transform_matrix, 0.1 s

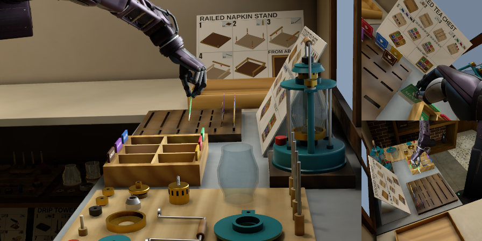R 400 -409 961, -7 5 -100, 80 -60 -9, 0, tips 13 32 105, 21 44 105, 5 44 105, -8 35 49, -18 34 44. Base. Camera -390 -1686 1263, 49 84 -24, 85 -52 -6
matrix: 0.602 0.795 -0.069 0.400 0.798 -0.600 0.051 -0.409 -0.001 -0.086 -0.996 0.961; gripper: 0.000; thumb: 0.013 0.032 0.105; index: 0.021 0.044 0.105; middle: 0.005 0.044 0.105; ring: -0.008 0.035 0.049; little: -0.018 0.034 0.044
base: 0.000 0.000 0.000

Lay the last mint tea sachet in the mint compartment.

matrix: 0.610 0.788 -0.080 0.352 0.792 -0.607 0.065 -0.441 0.003 -0.103 -0.995 0.965; thumb: 0.014 0.041 0.102; index: 0.019 0.038 0.104; middle: 0.005 0.040 0.103
